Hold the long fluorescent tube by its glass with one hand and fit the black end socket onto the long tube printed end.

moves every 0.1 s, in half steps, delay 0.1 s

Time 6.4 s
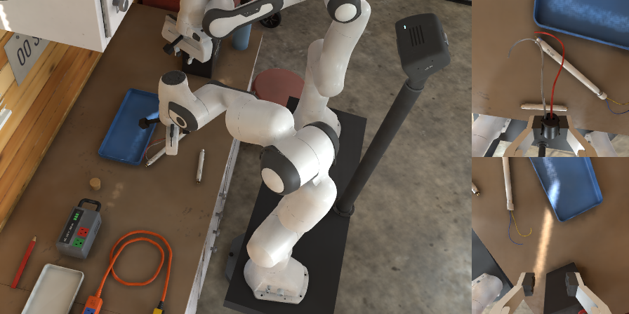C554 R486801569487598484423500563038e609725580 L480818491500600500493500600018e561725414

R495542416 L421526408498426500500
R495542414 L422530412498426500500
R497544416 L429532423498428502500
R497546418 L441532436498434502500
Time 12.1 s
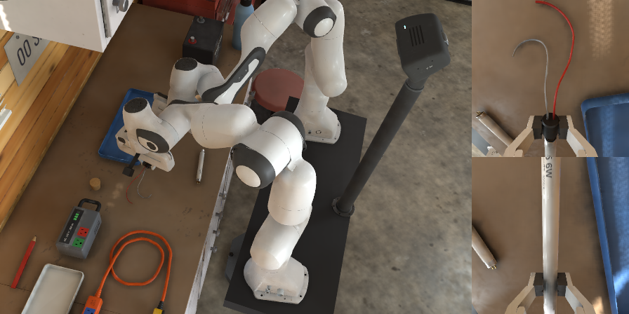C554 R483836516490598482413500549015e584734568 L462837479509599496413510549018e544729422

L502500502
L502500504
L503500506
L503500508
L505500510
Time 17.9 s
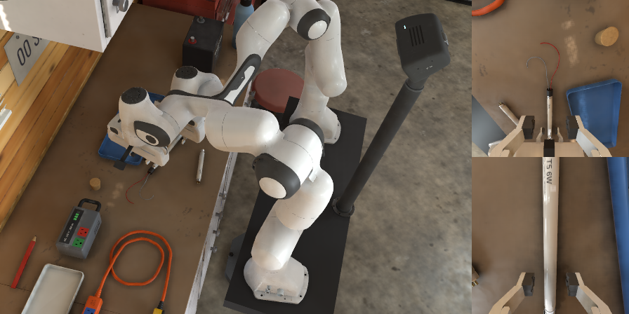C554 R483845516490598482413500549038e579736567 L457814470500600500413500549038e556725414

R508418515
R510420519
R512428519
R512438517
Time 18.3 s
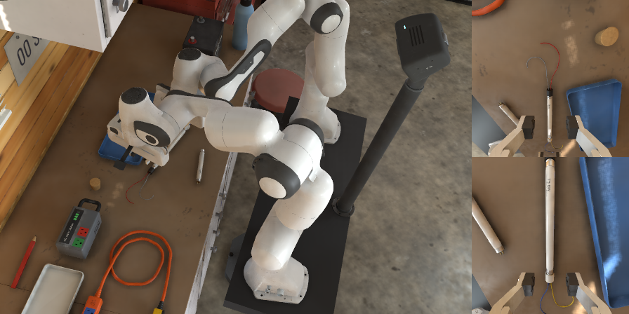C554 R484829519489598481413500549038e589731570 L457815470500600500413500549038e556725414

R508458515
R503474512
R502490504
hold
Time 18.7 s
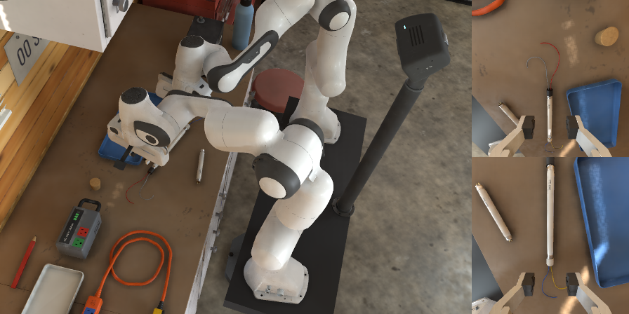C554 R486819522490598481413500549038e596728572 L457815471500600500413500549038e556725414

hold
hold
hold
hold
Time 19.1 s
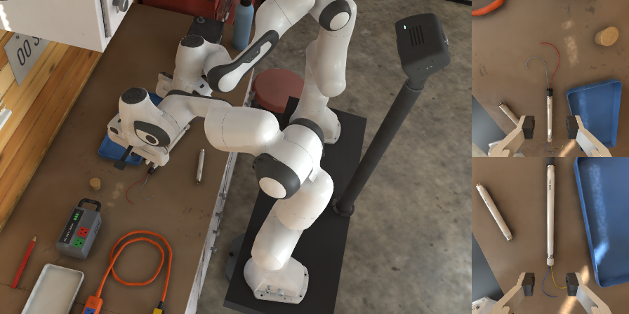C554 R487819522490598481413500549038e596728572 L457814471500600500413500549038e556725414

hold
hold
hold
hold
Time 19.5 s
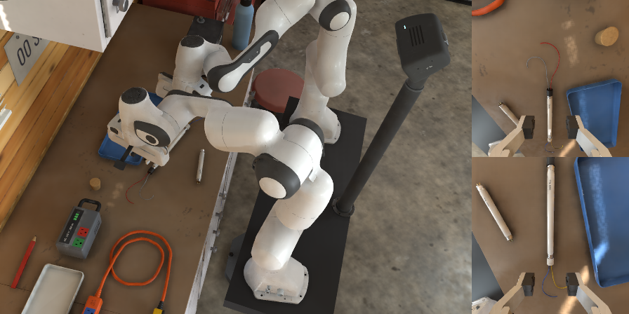C554 R487819522490598482413500549038e596728572 L457814471500600500413500549038e556725414

done
